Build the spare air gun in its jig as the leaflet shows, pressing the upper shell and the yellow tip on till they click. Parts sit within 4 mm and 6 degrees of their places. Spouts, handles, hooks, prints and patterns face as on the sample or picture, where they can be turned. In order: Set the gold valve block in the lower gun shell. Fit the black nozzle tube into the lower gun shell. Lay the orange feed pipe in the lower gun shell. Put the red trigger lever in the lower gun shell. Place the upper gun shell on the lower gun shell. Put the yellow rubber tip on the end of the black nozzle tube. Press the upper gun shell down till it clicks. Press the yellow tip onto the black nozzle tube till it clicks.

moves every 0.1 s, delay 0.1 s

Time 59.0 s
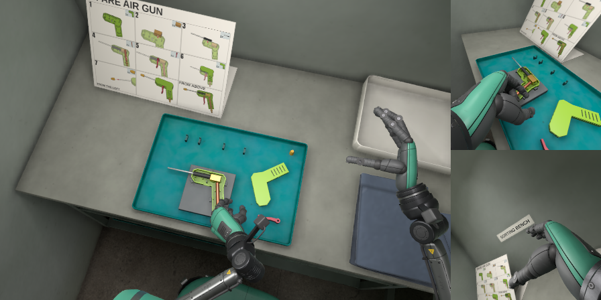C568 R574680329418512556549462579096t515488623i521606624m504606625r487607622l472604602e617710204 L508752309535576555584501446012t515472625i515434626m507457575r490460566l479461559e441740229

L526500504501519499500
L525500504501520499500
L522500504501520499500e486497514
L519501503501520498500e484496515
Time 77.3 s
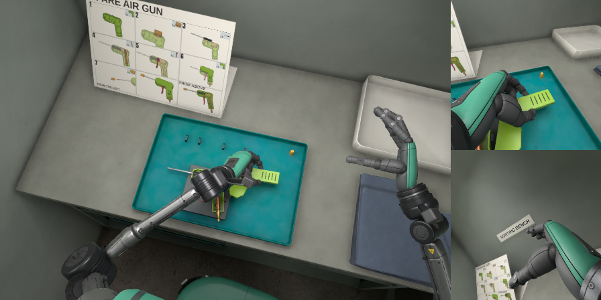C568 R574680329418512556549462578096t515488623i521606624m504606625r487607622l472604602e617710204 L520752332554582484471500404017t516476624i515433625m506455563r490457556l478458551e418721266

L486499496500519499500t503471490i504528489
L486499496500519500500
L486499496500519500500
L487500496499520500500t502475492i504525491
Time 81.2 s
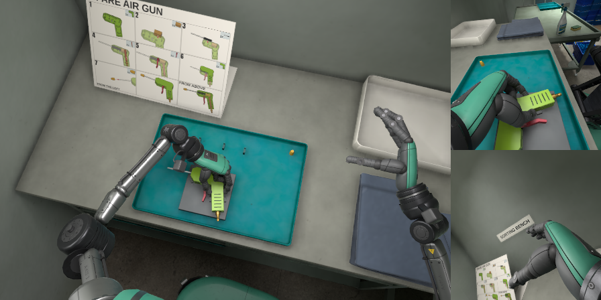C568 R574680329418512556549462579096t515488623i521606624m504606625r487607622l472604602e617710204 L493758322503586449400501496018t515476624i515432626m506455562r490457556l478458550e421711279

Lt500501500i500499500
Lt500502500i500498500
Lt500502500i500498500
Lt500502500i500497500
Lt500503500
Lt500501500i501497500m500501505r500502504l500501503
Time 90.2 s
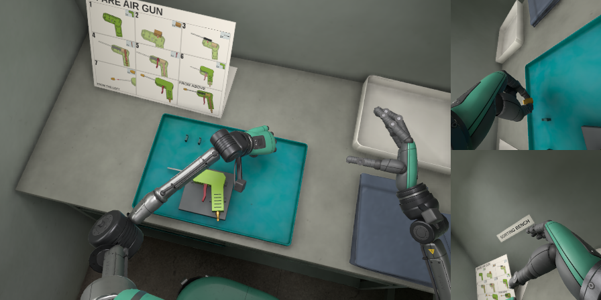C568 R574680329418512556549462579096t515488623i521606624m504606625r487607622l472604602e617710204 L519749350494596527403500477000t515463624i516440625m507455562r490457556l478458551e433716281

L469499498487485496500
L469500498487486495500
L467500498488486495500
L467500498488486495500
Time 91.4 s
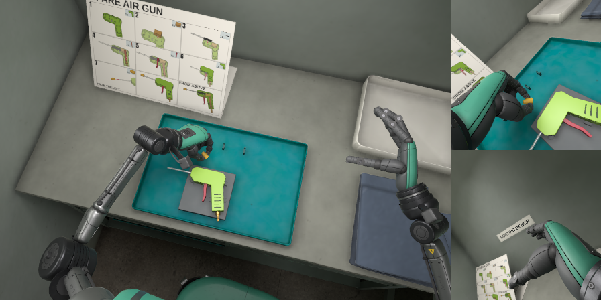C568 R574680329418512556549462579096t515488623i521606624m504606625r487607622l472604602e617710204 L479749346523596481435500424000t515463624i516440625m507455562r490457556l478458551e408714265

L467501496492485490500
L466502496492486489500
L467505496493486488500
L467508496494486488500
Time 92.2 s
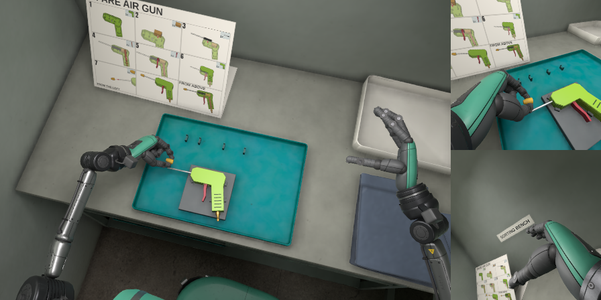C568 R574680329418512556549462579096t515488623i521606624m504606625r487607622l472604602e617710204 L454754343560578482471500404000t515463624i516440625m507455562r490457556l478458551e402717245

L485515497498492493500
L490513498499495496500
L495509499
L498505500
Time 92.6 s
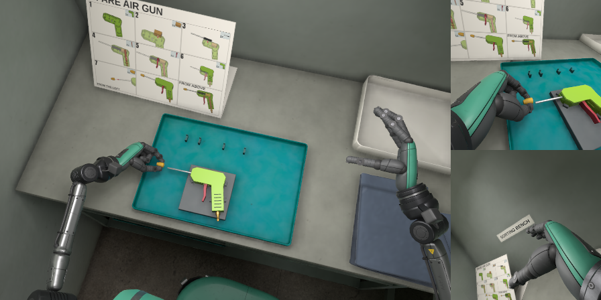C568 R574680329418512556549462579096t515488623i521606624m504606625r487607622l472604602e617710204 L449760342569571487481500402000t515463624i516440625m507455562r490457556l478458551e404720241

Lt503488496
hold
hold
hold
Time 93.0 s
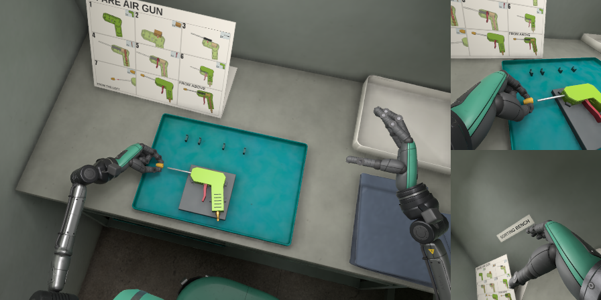C568 R574680329418512556549462578096t515488623i521606624m504606625r487607622l472604602e617710204 L448760342569571487481500402001t516463624i516440625m507455562r490457556l478458551e404720241

hold
Ri499500500m500493500r500499500
Ri497500500m500467494r500480501l501492504
Ri495500500m501444473r501448487l503463506
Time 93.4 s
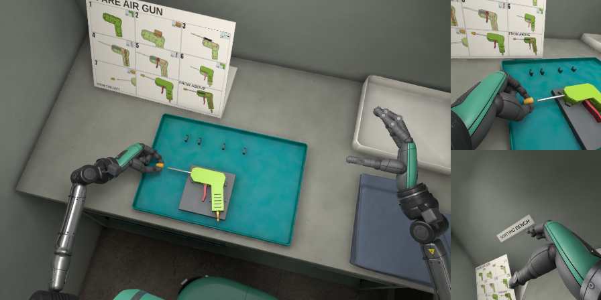C568 R574680329418512556549462578096t515488623i520606624m504596625r487602622l472603603e617710204 L448760342569571487481500402001t516463624i516440625m507455562r490457556l478458551e404720241

Ri495500500m502448456r502437457l507439486
Rm502470460r502456447l506444457
Rm501491477r502484459l505472452
Rm501498492r501498485l501496470
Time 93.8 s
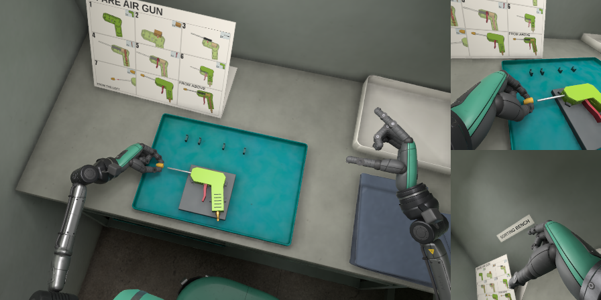C568 R574680329418512556549462578072t515488623i515605624m506544580r490540572l479538570e617710204 L448760342569571487481500402001t516463624i516440625m507455562r490457556l478458551e404720241

Rm500499494r500500498l500501493
Rr500500498l500500498
Rm500500497r500501497l500500498
Rr500500498l500500498
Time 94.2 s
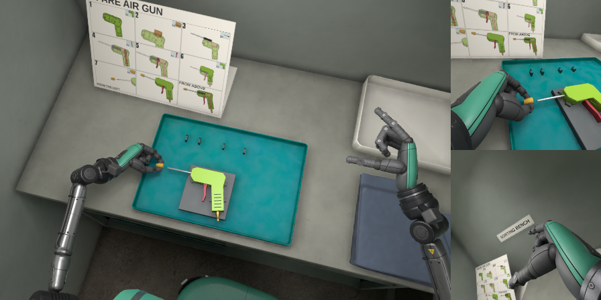C568 R574680329418512556549462578072t515488623i515605624m506543575r490540568l479539561e617710204 L448760342569572487481500402001t516463624i516440625m507455562r490457556l478458551e404720241

Rr500500498
R499499500500500502500
R498497501499499506500 Lt501488496
R495494501498497513500e499501503
R493491502496495520500e498500505
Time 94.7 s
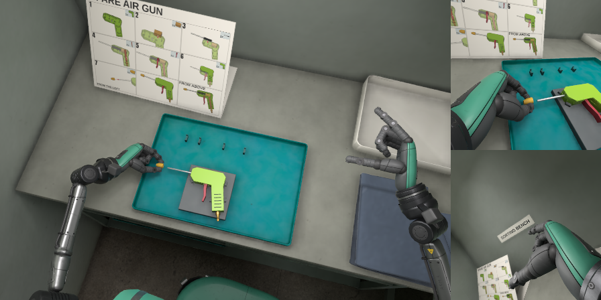C568 R574679330417507555550465579072t515488623i515605624m506543574r490540566l479539560e617710205 L448760342569572487481500402001t516463624i516440625m507455562r490457556l478458551e404720241

R492488503495494528500e497502507
R492485505493493535500e495503509
R493486507491491542500e494504511
R495486509489489549500e493504513
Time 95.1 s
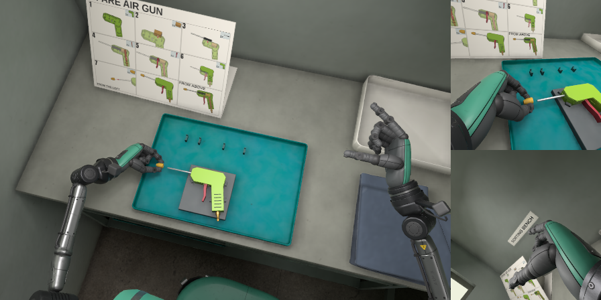C568 R570671331417469547550500587072t515488623i515605624m506543574r490540566l479539560e615711209 L448760342569572487481500402001t516463624i516440625m507455562r490457556l478458551e404720241

R497489512486488555500e492505515
R498495516484487559500e492504516
R499501519481486563500
R497512522479485566500
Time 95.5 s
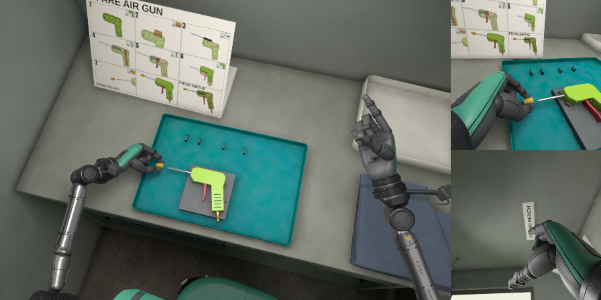C568 R570667337456424547512547587072t515488623i515605624m506543574r490540566l479539560e611713215 L448760342569572487481500402001t516463624i516440625m507455562r490457556l478458551e404720241

R494523525476485569500e488503520
R487535526473486571500e488501521
R479545524470488571500e489498521
R469553521467490570500e487497523
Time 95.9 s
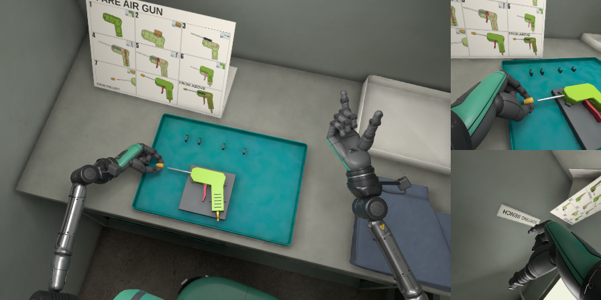C568 R569677348514429569449555566072t515488623i515605624m506543574r490540566l479539560e606715224 L448760342569572487481500402001t516463624i516440625m507455562r490457556l478458551e404720241

R461553518465492568500e486494526
R453549514464495566500e485491530
R446546507463499562500e485488531
R440545498461501557500e484486530 Lt500488496
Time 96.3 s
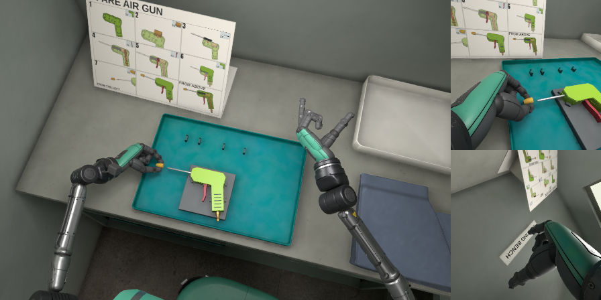C568 R551704356542513590409501542072t515488623i515605624m506543574r490540566l479539560e599712235 L448760342569572487481500402001t516463624i516440625m507455562r490457556l478458551e404720241

R437540489460503551500e484484528
R437535480460505545500e484484526
R440529473460507539500e484484524
R444524469461508533500e485484521
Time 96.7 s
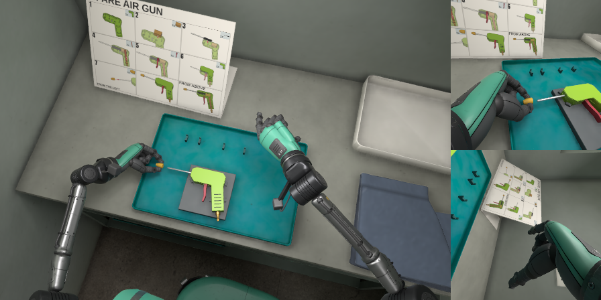C568 R527721350520572566421473554072t515488623i515605624m506543574r490540566l479539560e593706246 L448760342569572487481500402000t515463624i516440625m507455562r490457556l478458551e404720241

R450518467463509527500e485484519
R457514467466509521500e486486516
R464509469469509516500e487487514
R471506472473508512500e489489512
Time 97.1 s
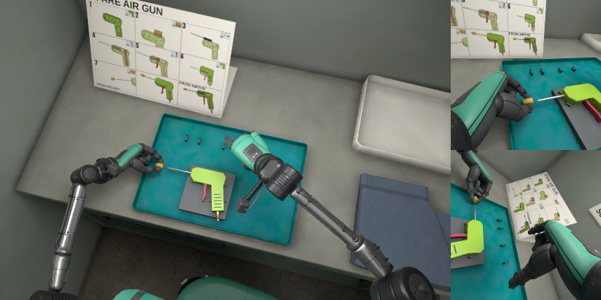C568 R507729335494598521438480576072t515488623i515605624m506543574r490540566l479539560e587700252 L448760342569571487481500402000t515463624i516440625m507455562r490457556l478458551e404720241

R478504476478507508500e491491509
R483503480483506506500e493493507
R489501486488505504500e495494505
R494501492493503502500
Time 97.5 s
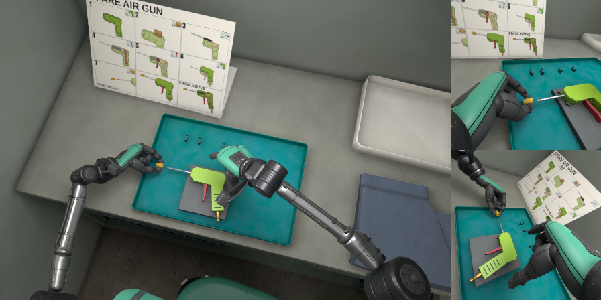C568 R497731325483598493448497585072t515488623i515605624m506543574r490540566l479539560e584697255 L448760342569571487481500402000t515463624i516440625m507455562r490457556l478458551e404720241

hold
hold
R500499500
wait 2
R500500500
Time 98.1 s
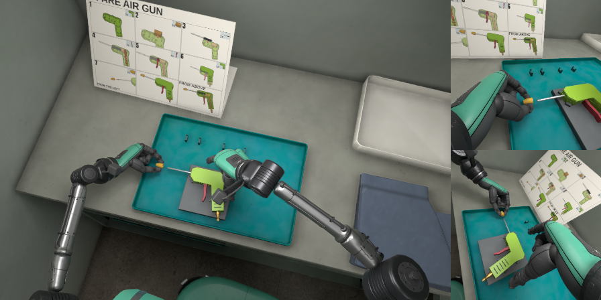C568 R496731323482598490449500586072t515488623i515605624m506543574r490540566l479539560e583697256 L448760342569571487481500402000t515463624i516440625m507455562r490457556l478458551e404720241

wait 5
Lt503488496
hold
hold
hold
hold
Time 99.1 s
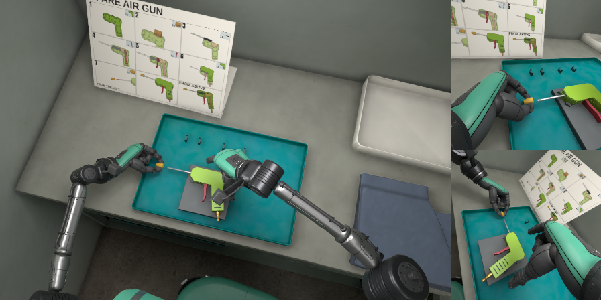C568 R496731323482598490449500586072t515488623i515605624m506543574r490540566l479539560e583697256 L448760342569571487481500402001t516463624i516440625m507455562r490457556l478458551e404720241

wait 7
Lt501488496
hold
hold
R498505501501499498500t500504501i500490502
R496513501502499496500t500510502i500484502
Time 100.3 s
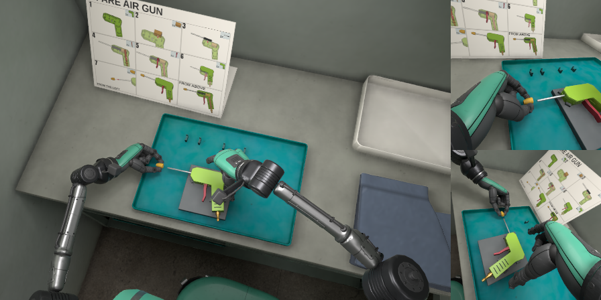C568 R496731323482598490449500586072t515488623i515605624m506543574r490540566l479539560e583697256 L448760342569571487481500402001t516463624i516440625m507455562r490457556l478458551e404720241

R492524502505498494500t500511501i500484501
R489533504507497492500t500513500i500488500
R487536504507497490500t500510500i500489500
R487533504506498491500t500511500i500488500
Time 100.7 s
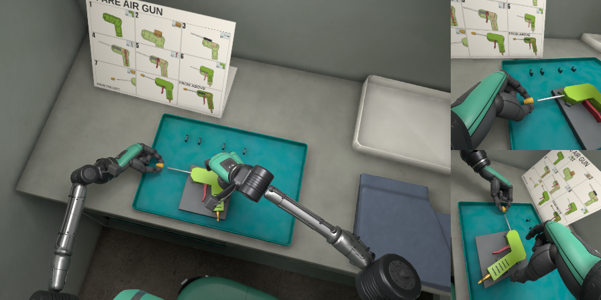C568 R493742325492600496446499584048t515502624i515586625m506543574r490540566l479539560e577699257 L448760342569572487481500402001t516463624i516440625m507455562r490457556l478458551e404720241

R490524504504499494500t500512500i500488500
R493515503502499497500t500511500i500495500
R497506502t500510500i500496500
R499502500501500500500t500501500i500495500
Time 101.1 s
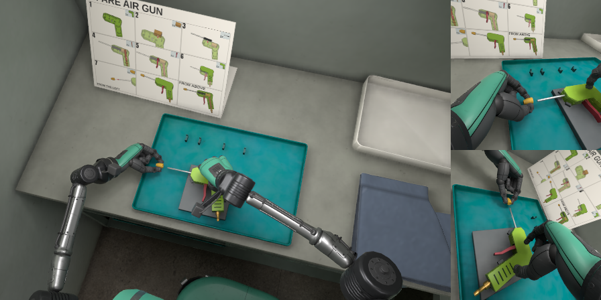C568 R489751327500600500445500583028t515516625i515575626m506543574r490540566l479539560e572701257 L448760342569572487481500402001t516463624i516440625m507455562r490457556l478458551e404720241

Rt500510498i501484497m500500498r500500498l500500498
Rt500502500i499500500m499500500r500501500l501500500
Rt500503500i500504500m500500501r500500501
R500502500m500500501r500500501l500500501
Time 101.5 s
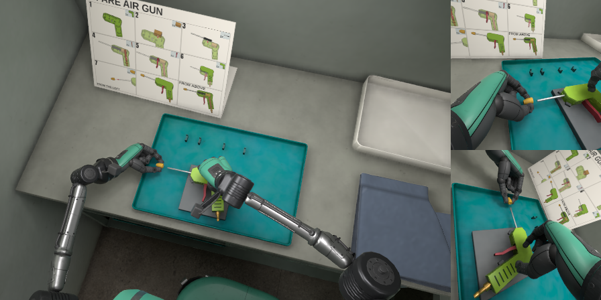C568 R489751327500600501445499583019t515521624i515567625m506543574r490540565l479539559e572701257 L448760342569572487481500402001t516463624i516440625m507455562r490457556l478458551e404720241

R500506500500500501500 L501501500
R500508500 L501501500500500501500
R501507500 L501501499
R500507500 L501501499500500501500
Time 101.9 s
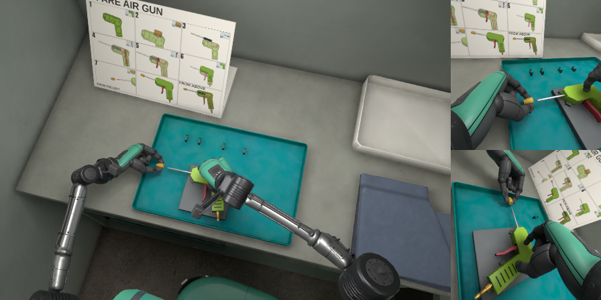C568 R489754327499600501445499583023t515520624i515573625m506543574r490540566l478539560e572703256 L449761342568572487481500402001t516463624i516440625m507455562r490457556l478458551e404720241

R500509500e499500500 L501502500500500501500
R500511499
R500514499 L500501501
R501517500 L500501501
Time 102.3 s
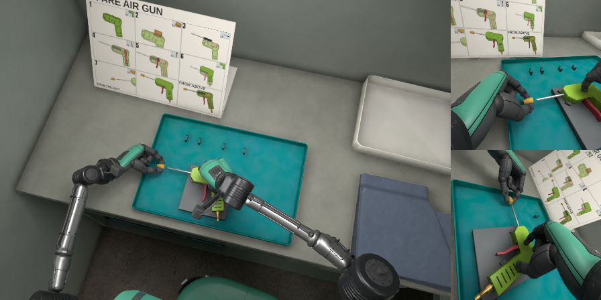C568 R489755327499600501445498583023t514520624i515573625m506543574r490540566l478539560e572702257 L449761341567573487481500402001t516463624i516440625m507455562r490457556l478458551e404720241

R501519500i499501501 Lt500488496i502513496
hold
hold
R502514499t503502501
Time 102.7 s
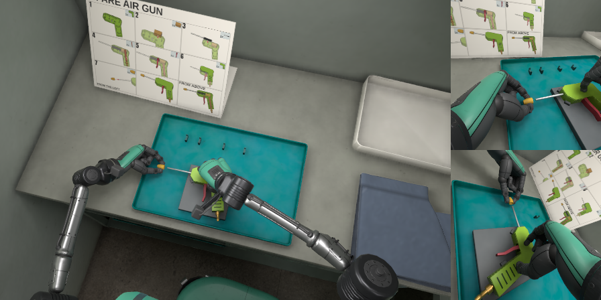C568 R489755327499600502445498583023t513519624i514572625m506543574r490540566l478539560e571702257 L449761341567573487481500402000t515463624i516440625m507455562r490457556l478458551e404720241

R503509499i500503501
R502502500t504502501i501503500
R502497500
R501496500
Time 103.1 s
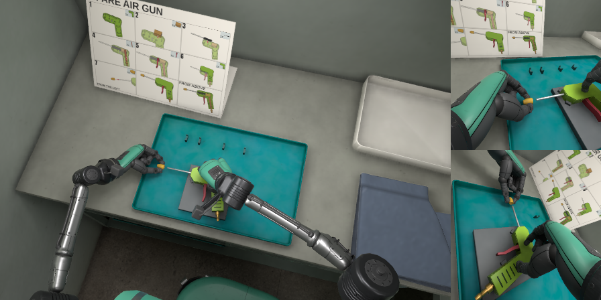C568 R489755327499600501445499583022t515521625i515573626m506543574r490540566l478539560e572702257 L449762342567573487481500402000t515463624i516440625m507455562r490457556l478458551e404720241

Rt501500500
Rt499499500i500499500
hold
Rt498499500
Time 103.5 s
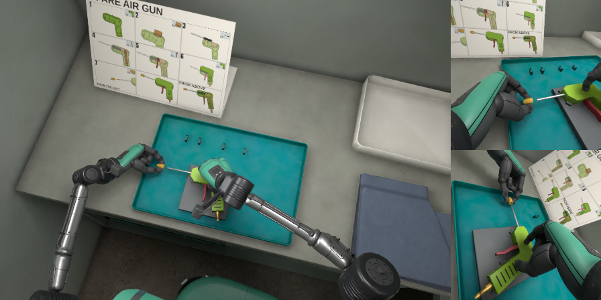C568 R489754327499600501445499583023t516521625i515574625m506543574r490540566l478539560e572702257 L449761342567573487481500402000t515463624i516440625m507455562r490457556l478458551e404720241

L502500499500500501500
L505500498
L506500498500500501500
L505500498
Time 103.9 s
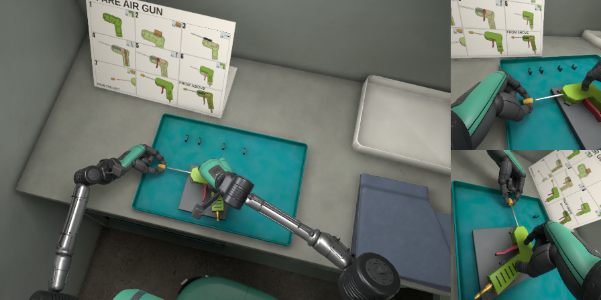C568 R489754327499600501445499583023t515520625i515574625m506543574r490540566l478539560e572702257 L450761341567573487481500402000t515463624i516440625m507455562r490457556l478458551e404720241

L504500499t502489496
L504500499
L504500499
L504500499
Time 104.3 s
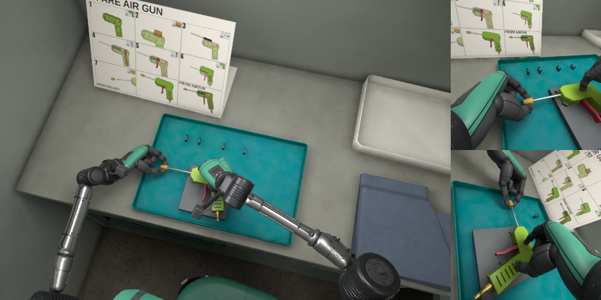C568 R489754327499600501445499583023t515520625i515574625m506543574r490540566l478539560e572702257 L452761341566574487481500402001t515464624i516441625m507455562r490457556l478458551e404720240

hold
hold
hold
L502500499500498499500e497498498
L503500499500497499500e498499496
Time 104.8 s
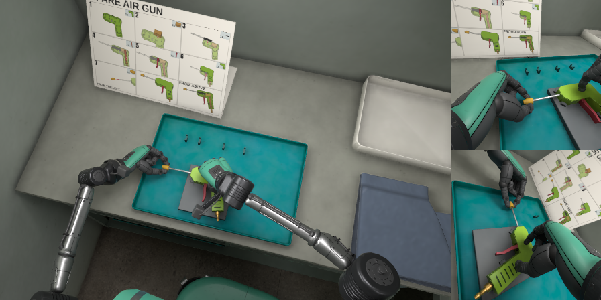C568 R489754327499600501445499583023t515520625i515574625m506543574r490540566l478539560e572702257 L453762341567573487481500402001t515464624i516441625m507455562r490457556l478458551e403720240

L504500498
L504499499500499499500
hold
hold
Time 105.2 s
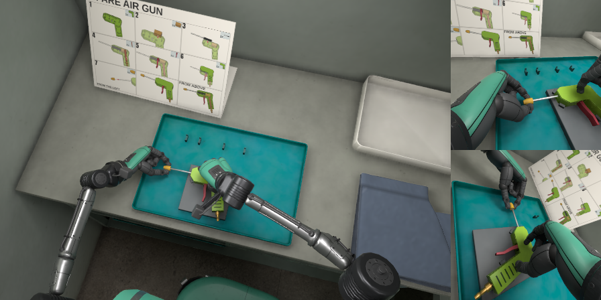C568 R489754327499600501445499583023t515520625i515574625m506543574r490540566l478539560e572702257 L454762340568572489484500401001t515464624i516441625m507455562r490457556l478458551e404720239

hold
R500498500t500495500i500504500 Lt501494498i501506498
R500496500t500491500i500509500 Lt499500500i500501500
R502491500 Lt500501500i500499500
R505488501501498501500 Lt500501500i500498500
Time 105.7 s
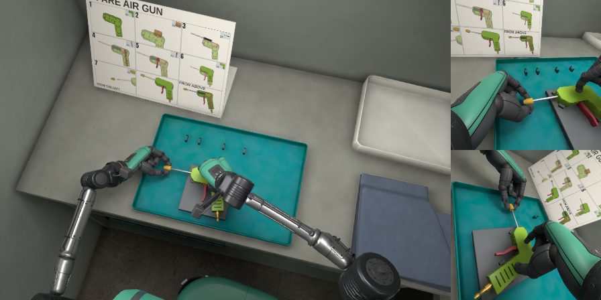C568 R490752327499600501445499583034t515513625i515581625m506543574r490540566l478539560e573701257 L454762340568572489484500401003t514465624i516440626m507455562r490457556l478458551e404720239

R509490501503493503500 Lt501502500i500498500
R512496501505488506500 Lt501503500i500497500
R512503501507485508500 Lt500508500i499493500m500501504r500502503l500501503
R509508501507484508500 L500499500500500501500i499494500r500501503
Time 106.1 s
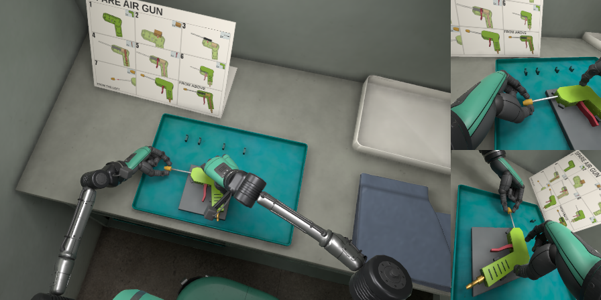C568 R493750328492599507434489574036t515512625i515583625m506543574r490540566l478539560e580702254 L454762340568572489484500401008t515469624i516436625m507455563r490457556l478458551e404720239

R505511500507484508500 L494499501500501502500m499501509r500502506l501502506
R501512499507485508500e509504494 L488500502500501503500t500503500m499501507r500501503l500501504
R500512499506486507500 L481500498501502504500r500503504l500500503
R500509500506488506500 L480499493501503505500r500502503l500500502
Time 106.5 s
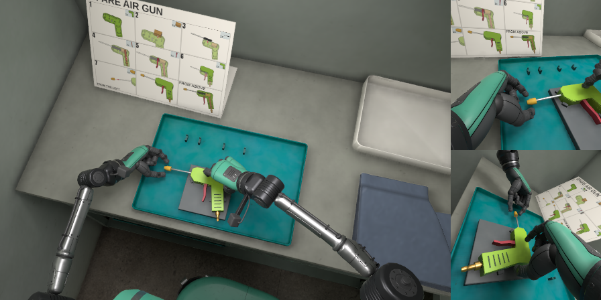C568 R494755328479597514422475557036t515512625i515583625m506543574r490540566l478539560e584704251 L450762341565575488482500402015t515474624i515431626m506457571r490459562l478460557e402719239

R500507500504492504500 L488499489501503504500m500500502r500501503
R500504500503495503500 L498499490500502503500
L502500493r500499502l501500501
L502499498m500499501
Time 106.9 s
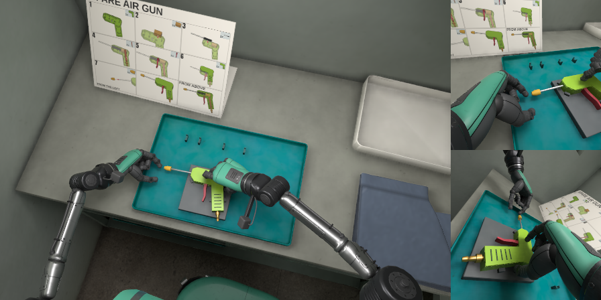C568 R494757328474595517418469549036t515512625i515583625m506543574r490540566l478539560e584706250 L447762337561578487480499402015t515475624i515431626m506457573r490460565l478460558e400717237

R500500500 Lm500499501
Ll500501501
R500501500
R498503500 L502500500501501500500
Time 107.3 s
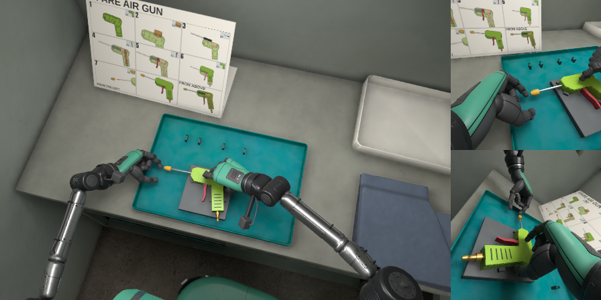C568 R494757328474595517418469549036t515512625i515583625m506543574r490540566l478539560e584706250 L447761337561578487480499402016t515475624i515431626m506457574r490460566l479461559e400717237

R497505500 L504500500
R496507500 L505500500501501499500
R497507501 L505499499
R496509500t500500499 L507499498
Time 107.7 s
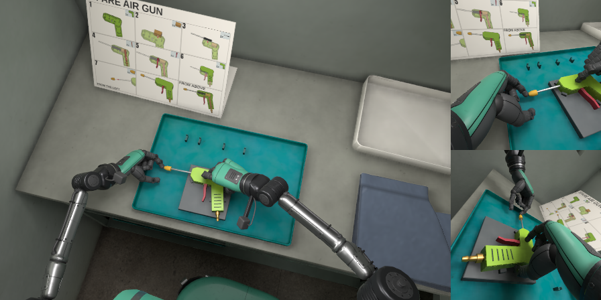C568 R493758329473595517419468549037t515511625i515582625m506543574r490540566l478539560e583707250 L449761337561578487478501402016t515475624i514431625m506457574r490460566l478461560e401718237

R495512500 L509499498
R494513500i500501500 L511500498
R495513500 L514500497i501502500
R494513500t502506501 L516501497i501504499
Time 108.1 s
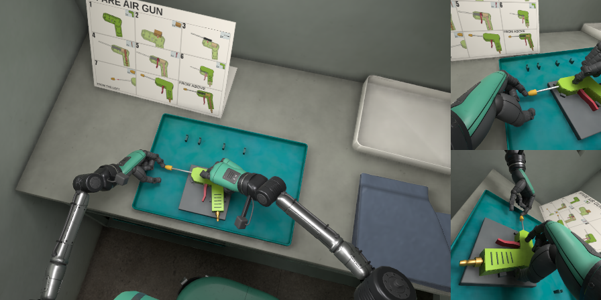C568 R492758329474595517419469549043t513505624i515582625m506543574r490540566l478539560e581707251 L449761337561578489480501402017t515475624i514428626m506456574r490460566l478461560e400718236

R494513500t503509501i500502501 L518502496
R494513500t503511501 L519502495i502507499
Rt503511501i500494500 L520501495
R496514499t503521500i501486499m500500497r500500497l501501498 L519501495i502510499
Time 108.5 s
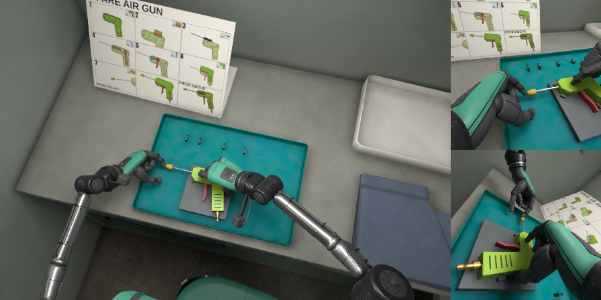C568 R491758330475595517418470549047t512499624i514579625m506543574r490540566l478539560e580707251 L451760337560579490482501402018t515475624i514426625m506456574r490460566l478461560e400718236

Rt504531498i503478496 Li503511499
Rt504536498i503477496m500500497r500500497l501500497 Li503512499
Rm500500497r500500497l500500497 Li503513499
R497514498t505535498m500500497r500500497 Li503514499
R498511499m500500497r500500497l500500498 L512502496i503515498
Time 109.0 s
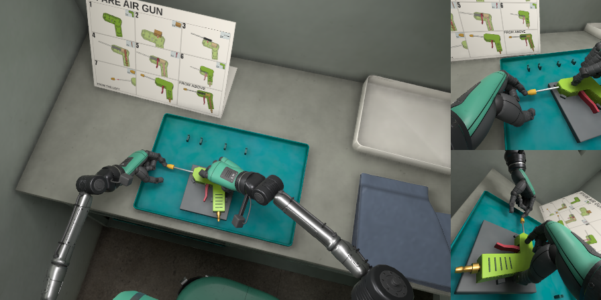C568 R491758330474595517419469549046t510499623i514577625m506543569r490540561l479540555e580707251 L451760337561579490483501402018t515475624i514428626m506457574r490460566l478461560e401718236

R498508499t505534498i503479496m500500497r500500497l501501498 L508501498i504515498
R500508500 L500501500i503514497
R502509500t505529499i502485497m500500497r500501497l500501498 L493501504i503513497
Rt505525500i502489499m500500497l500500498 L496503513499503499500i503510498
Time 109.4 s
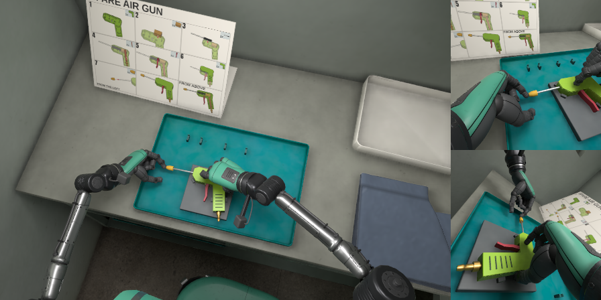C568 R492758329473595518419468549041t512503624i515575625m506543566r490540559l479541553e581707251 L450761337561578488480501402012t515475624i516440624m506457574r490460566l478461560e401718237

Rt504518500i502493499l500500498 L503505521i501500500
Rt503512500i501496500m500501498r499501499l500501498 L512504516i498491502
Rt503509500i500498500l500501499 L516503504i498490502
Rt502508500i500501500m500501500r499502500l500501500 L517501497i497489502
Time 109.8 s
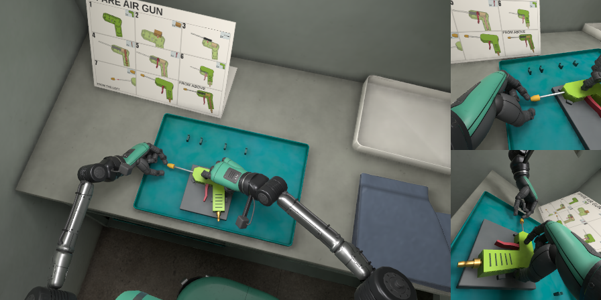C568 R492758329473595518419467549041t513503624i516575624m506544563r490541557l478541551e581707250 L454762342561578486478500402014t515475624i516435625m506456574r490460566l478461560e403719243

Rt502507501i499503501m500500502r500501501l500500502 L510501498i499495500
Rt502506501m500500504r500500503l501499503 L505501500i499498500
Rt503505501i500504501m500499504r500499504l501498503 L501501501
Rm500499504r500499504l501499503 L499501501
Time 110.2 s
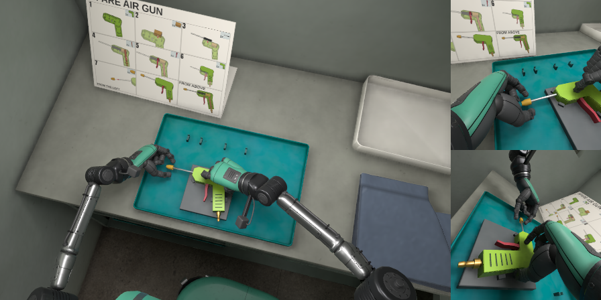C568 R492758329473595518419468549041t513503624i515575625m506544567r490541560l479540554e581707251 L457762341561578487478500402016t515475624i515432625m506456574r490460566l478461560e403719242

Rm500500503
Rt502507500i500503500m500500502
Rt502508500i500502500
Rt502509500i500501500m500500499r500500499l500500499 L498502502
Ri500500501m500500498r500500498 L498502503
Rm500500497l500500498
